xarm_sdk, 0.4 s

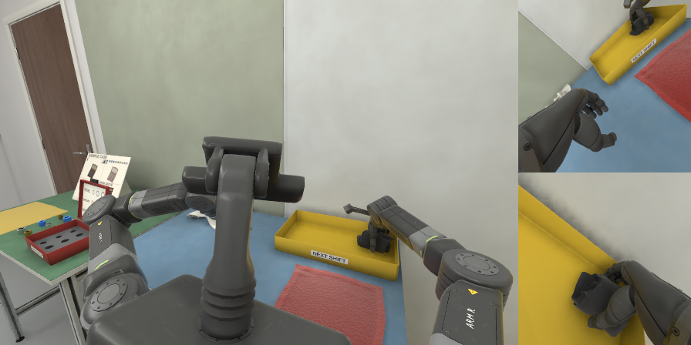R 792 -152 24, 12 0 -99, 99 0 12, 84, tips 15 -3 124, 21 96 125, 4 96 125, -12 97 122, -28 97 106. L 420 202 131, 0 0 -100, -100 9 0, 44, tips 15 -17 124, 21 -76 125, 4 -77 125, -13 -77 122, -27 -79 110. Base. Camera -96 -151 523, 85 45 -27, 46 -89 -3
right.set_servo_cartesian([792.2, -152.2, 24.1, 173.2, -0.1, 90.3])
right.set_gripper_position(745)
right.move_thumb(15.3, -3.1, 124.4)
right.move_index(21.2, 96.1, 125.2)
right.move_middle(3.8, 96.0, 125.5)
right.move_ring(-12.4, 96.7, 121.6)
right.move_little(-28.3, 97.4, 106.0)
left.set_servo_cartesian([419.9, 202.4, 130.6, 179.9, 0.2, -95.1])
left.set_gripper_position(392)
left.move_thumb(14.9, -17.0, 124.5)
left.move_index(20.5, -76.0, 125.1)
left.move_middle(3.9, -76.7, 125.2)
left.move_ring(-12.6, -76.7, 121.8)
left.move_little(-27.4, -79.0, 109.6)
base.move(0.0, 0.0, 0.0)

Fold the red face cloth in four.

right.set_servo_cartesian([790.7, -152.9, 25.8, 173.2, -0.1, 90.2])
right.set_gripper_position(748)
right.move_thumb(15.0, -3.7, 124.0)
right.move_index(21.2, 95.8, 125.3)
right.move_middle(3.8, 96.3, 125.1)
right.move_ring(-12.4, 96.9, 121.6)
right.move_little(-28.2, 97.6, 106.1)
left.set_servo_cartesian([419.9, 202.5, 130.5, 179.9, 0.2, -95.1])
left.set_gripper_position(387)
left.move_thumb(15.2, -17.2, 123.8)
left.move_middle(3.9, -76.3, 125.2)
left.move_ring(-12.6, -76.9, 121.8)
left.move_little(-27.4, -79.2, 109.6)
base.move(-0.1, 0.1, 0.0)
